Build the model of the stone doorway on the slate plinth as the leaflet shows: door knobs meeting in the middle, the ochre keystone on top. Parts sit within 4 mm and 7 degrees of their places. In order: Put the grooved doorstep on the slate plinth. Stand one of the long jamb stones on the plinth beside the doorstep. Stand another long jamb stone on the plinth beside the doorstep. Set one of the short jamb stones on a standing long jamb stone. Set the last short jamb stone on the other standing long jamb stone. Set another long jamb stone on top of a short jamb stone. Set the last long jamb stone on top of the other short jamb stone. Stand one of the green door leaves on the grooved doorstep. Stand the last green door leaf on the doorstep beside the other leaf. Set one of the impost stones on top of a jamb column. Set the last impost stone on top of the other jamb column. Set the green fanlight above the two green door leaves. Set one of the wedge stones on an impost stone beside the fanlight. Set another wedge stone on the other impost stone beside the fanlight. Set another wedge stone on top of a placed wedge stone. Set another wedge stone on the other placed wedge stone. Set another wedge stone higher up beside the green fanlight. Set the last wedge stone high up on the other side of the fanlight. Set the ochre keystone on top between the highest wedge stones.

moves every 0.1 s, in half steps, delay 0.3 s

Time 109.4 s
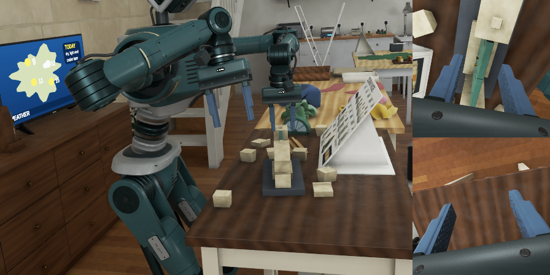C514 R511555502512597477405518525065e444525476 L553583588501600501401501515049e567526662

L571536435500502500500e489518433
L555564448
L534588467
L516602485
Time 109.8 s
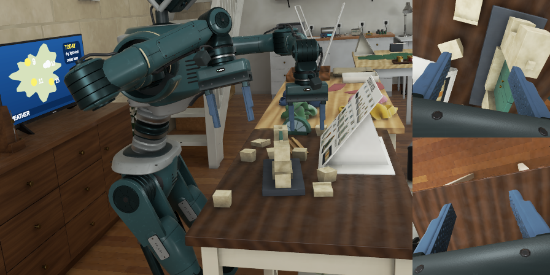C514 R511556502512597477405518525065e444525476 L568582574500600502401500515070e566524650

L507608495
L502594499
L500568500
L498538501
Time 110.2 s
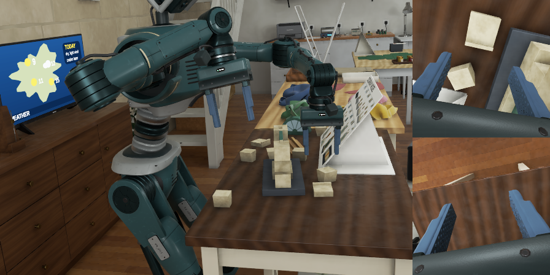C514 R511555502512597477405518525065e444525476 L574600568500600502401500516070e564533641

L498516501
L500504500
hold
hold
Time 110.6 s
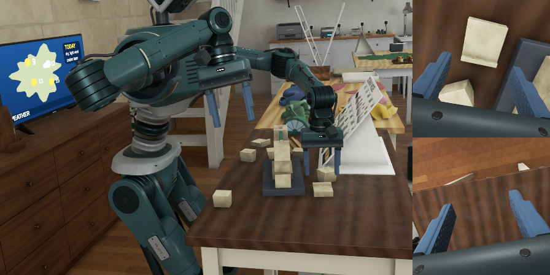C514 R511555502512597477405518525065e444525476 L574613568500600502401500516070e562541639

L500510494
L499522487e493506481
L497538482
L497544482
L497542488
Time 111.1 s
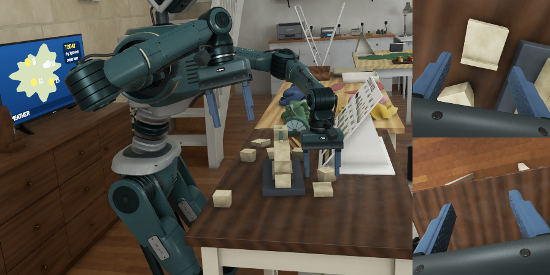C514 R511555502512597477405518525065e444525476 L574614567501600502401500516070e562542639

L500530494
L501516497
hold
L500500500
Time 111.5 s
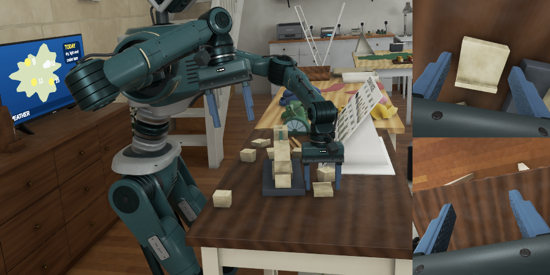C514 R511556502512597477405518525065e444525476 L574623564500600502401500516070e559546634

L500500500500500500473
hold
hold
hold
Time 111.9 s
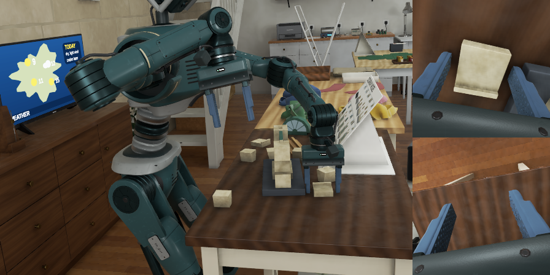C514 R511556502512597477405518525065e444525476 L574624564501600502401500516069e559547633

hold
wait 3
L499484503
L498464505
L496436512
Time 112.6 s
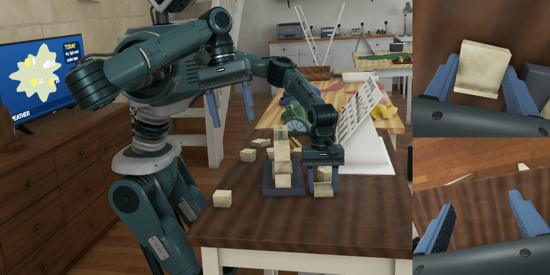C514 R511555502512597477405518525065e444525476 L574624563500600502401500516051e559547633

L492414523e524446538
L487402533
L486402540
L484406543
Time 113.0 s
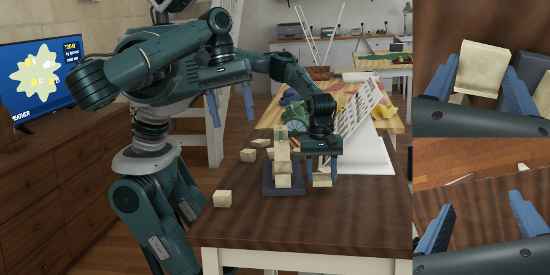C514 R511556502512597478405518525065e444525476 L573614565501600502401501516051e561544636

L483406545
Re498500501 L479412556e509450557
L474420566e507450568
L470444578
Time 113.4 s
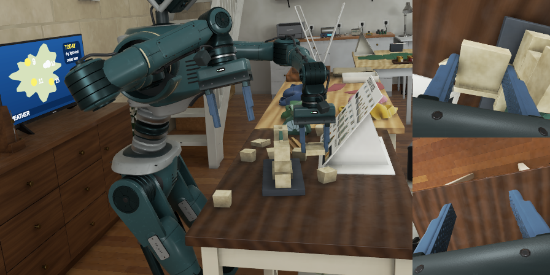C514 R511556502512597478405518525065e444525476 L570594573501600501401501515051e565532646

L467468590
L463486598501498502500
L462496601
L463500598
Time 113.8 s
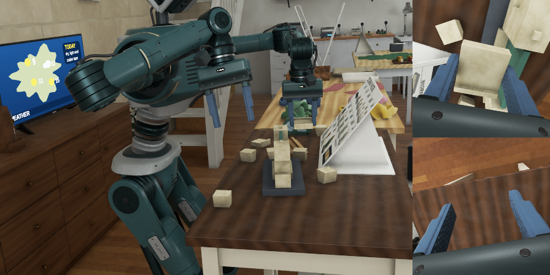C514 R511556502512597478405518525065e444525476 L565580588501600501401501515051e567523660

L466502593
L473502573
L481502550e483496550
L490502523
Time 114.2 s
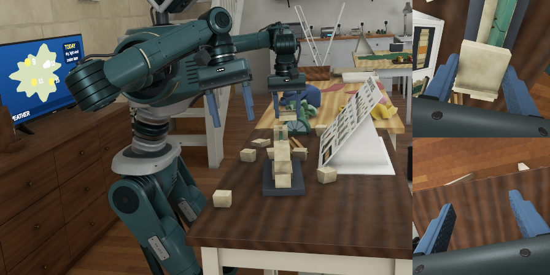C514 R511555502512597478405518525065e444525476 L557579608501600501401500515051e565523681

hold
hold
hold
L501512502
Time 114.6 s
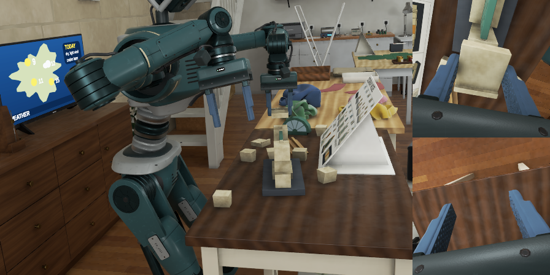C514 R511555502512597478405518525065e444525476 L553579617500600501401500515051e561522691

L501524502500498500500
L501532502
L502532499
L502528499
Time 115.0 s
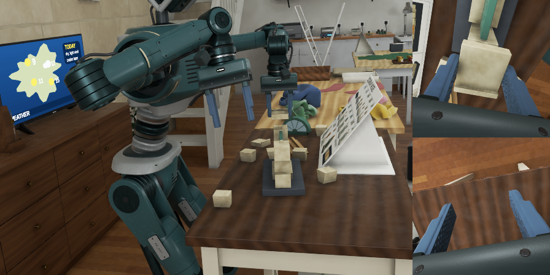C514 R511556502512597478405518525065e444525476 L554581617500600502401499515051e561523691

L500520500
L500514500
L500510500
L500506500
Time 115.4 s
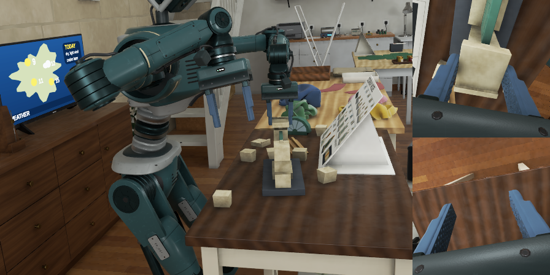C514 R511555502512597477405518525065e444525476 L554587617500600502401499514051e561526691

hold
hold
L500500500500500500523
hold
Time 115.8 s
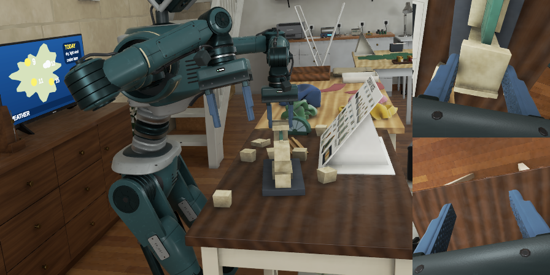C514 R511555502512597477405518525065e444525476 L554589617500600502401500514051e561528691

hold
hold
hold
hold
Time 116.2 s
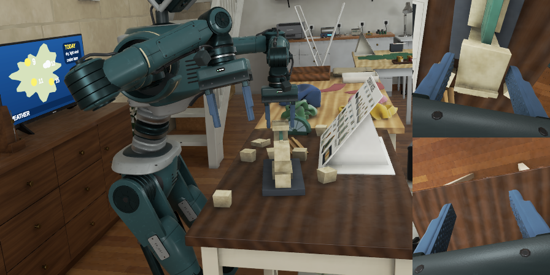C514 R511555502512597477405518525065e444525476 L554589617500600502401500514067e561528691

L500498500
L500484500
L500470504500498500500
L495462526500492500500
L492468550500484500500
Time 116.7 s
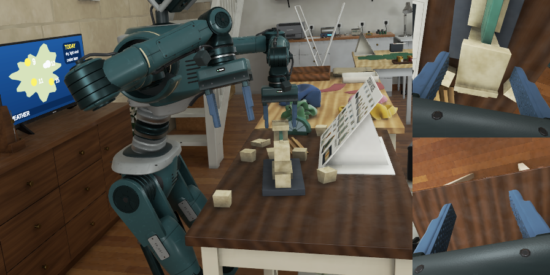C514 R511556502512597477405518525065e444525476 L554589617500600502401499514074e561528691

L489494575500476500500
L488524589500470500500
L486542596502468499500e435514592
L486544596502468499500e427510589
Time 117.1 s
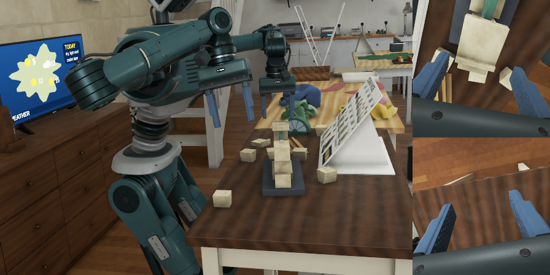C514 R511556502512597478405518525065e444525476 L553582624500600501400500506074e559525697

L486540596500470500500
L486540596500468500500
L486542596500468500500
L487542593501470502500
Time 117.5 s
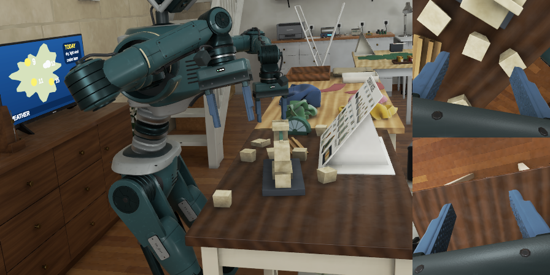C514 R511556502512597478405518525065e444525476 L550590644500600501401500483074e545527716

L487540593501470502500
L488540595502468499500
L487542598502468499500
L486542596500470500500
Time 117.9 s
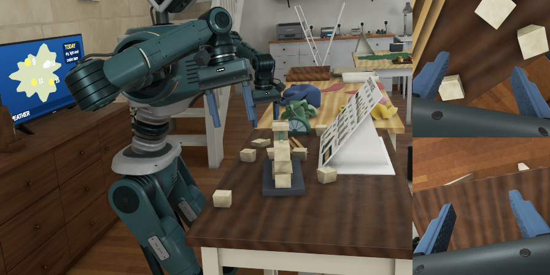C514 R511555502512597478405518525065e444525476 L547599664499600501408499461074e524529732

L488540595500470500500
L488536589500472500500e428490507
L490530568502478499500
L494520545502484499500
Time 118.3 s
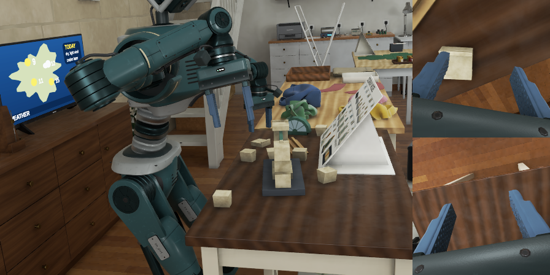C514 R511555502512597478405518525065e444525476 L544607684499600500419499441074e502527739

L498508522500492500500
L498502507
hold
hold
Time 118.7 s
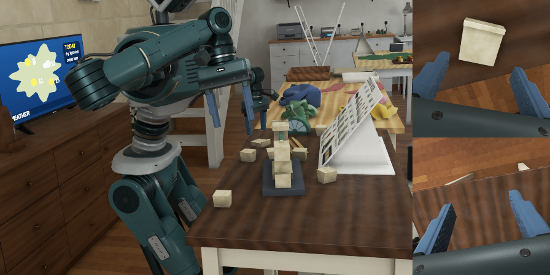C514 R511555502512597478405518525065e444525476 L542613697499600501429500430074e491525740

L505510496
L512522491
L515536488
L515544488502502499500
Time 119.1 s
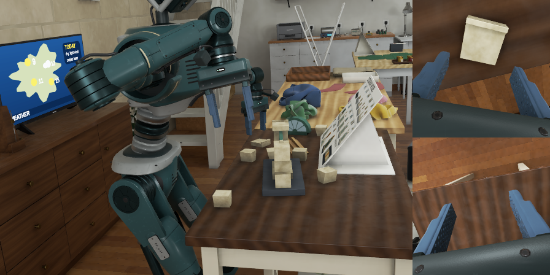C514 R511556502512597477405518525065e444525476 L542613697499600500429499430074e490525740

L510540492
L507530495
hold
L500504500
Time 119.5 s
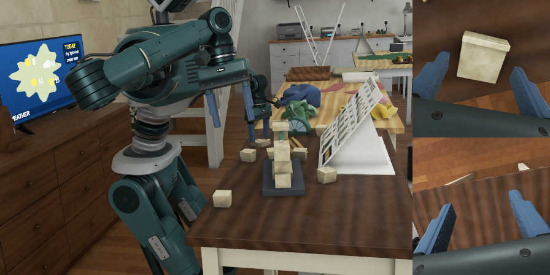C514 R511555502512597477405518525065e444525476 L545621695499600501428500430074e498526739

L500500500
L500500500500500500469
L500502500
hold
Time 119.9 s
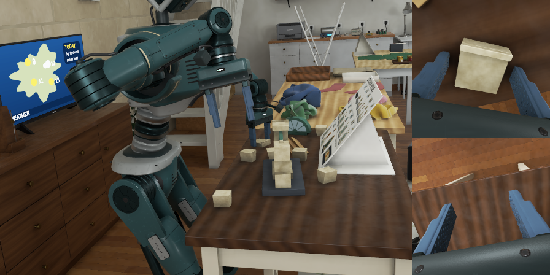C514 R511555502512597477405518525065e444525476 L545624695499600501428500430074e501527739

hold
hold
hold
hold
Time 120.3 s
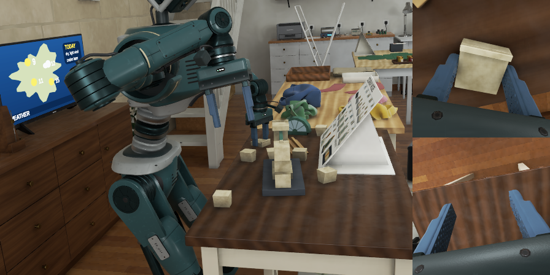C514 R511555502512597477405518525065e444525476 L545624695499600501428500430052e502527739

hold
L501482497
L500460494500502500500
L501432476500508500500
L500414455498514501500
L501408437500518500500
